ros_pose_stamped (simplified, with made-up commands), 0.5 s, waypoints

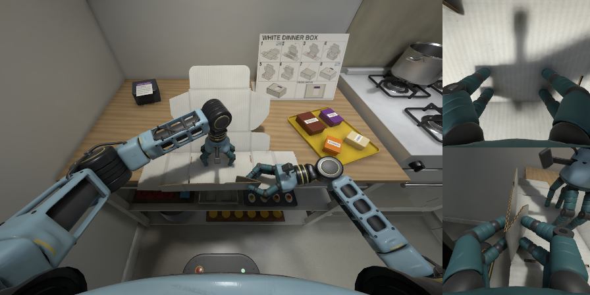R 356 -99 889, -2 94 -34, 99 7 13, 15, tips 19 -17 129, 19 14 128, -19 12 128, -19 -17 129. L 469 11 857, 0 0 -100, 0 100 0, 74, tips 18 45 131, 19 -45 131, -19 -45 131, -19 45 131. Base. Head 0 52. Camera 124 -1 1373, 62 0 -79, 0 -100 0
right_pose: {position: {x: 0.3558, y: -0.0989, z: 0.8890}, orientation: {x: -0.530, y: -0.625, z: -0.430, w: 0.380}}
right_gripper: {position: 0.0151}
right_thumb: {thumb_x: 0.0186, thumb_y: -0.0173, thumb_z: 0.1290}
right_index: {index_x: 0.0186, index_y: 0.0140, index_z: 0.1282}
right_middle: {middle_x: -0.0186, middle_y: 0.0120, middle_z: 0.1275}
right_ring: {ring_x: -0.0186, ring_y: -0.0165, ring_z: 0.1291}
left_pose: {position: {x: 0.4690, y: 0.0108, z: 0.8566}, orientation: {x: -0.001, y: 1.000, z: -0.002, w: 0.000}}
left_gripper: {position: 0.0740}
left_thumb: {thumb_x: 0.0183, thumb_y: 0.0447, thumb_z: 0.1309}
left_index: {index_x: 0.0186, index_y: -0.0455, index_z: 0.1312}
left_middle: {middle_x: -0.0186, middle_y: -0.0452, middle_z: 0.1313}
left_ring: {ring_x: -0.0186, ring_y: 0.0453, ring_z: 0.1308}
base: {forward: 0.0000, left: 0.0000, turn_left: 0.000}
head: {pan: -0.002, tilt: 0.908}

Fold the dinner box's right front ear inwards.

right_pose: {position: {x: 0.4103, y: -0.2188, z: 0.9049}, orientation: {x: -0.651, y: -0.539, z: -0.412, w: 0.339}}
right_gripper: {position: 0.0429}
right_thumb: {thumb_x: 0.0186, thumb_y: -0.0263, thumb_z: 0.1301}
right_index: {index_x: 0.0186, index_y: 0.0256, index_z: 0.1303}
right_middle: {middle_x: -0.0186, middle_y: 0.0258, middle_z: 0.1305}
right_ring: {ring_x: -0.0186, ring_y: -0.0256, ring_z: 0.1301}
left_pose: {position: {x: 0.4695, y: 0.0118, z: 0.8454}, orientation: {x: -0.001, y: 1.000, z: -0.001, w: 0.000}}
left_gripper: {position: 0.0700}
left_thumb: {thumb_x: 0.0193, thumb_y: 0.0457, thumb_z: 0.1319}
left_index: {index_x: 0.0186, index_y: -0.0404, index_z: 0.1318}
left_middle: {middle_x: -0.0186, middle_y: -0.0457, middle_z: 0.1315}
left_ring: {ring_x: -0.0186, ring_y: 0.0429, ring_z: 0.1318}
base: {forward: -0.0001, left: 0.0002, turn_left: 0.000}
